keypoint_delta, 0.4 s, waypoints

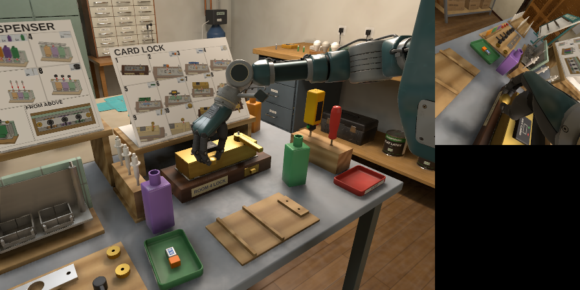R -20 372 694, 0 100 -1, -79 0 -61, 19, tips 15 30 124, 23 63 125, 6 65 125, -10 43 56, -22 41 51. Camera 1288, -1 44 90, 100 1 0

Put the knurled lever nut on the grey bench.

R460551426488501490511500511t501514496i500492497m500492497r500499500l500500500
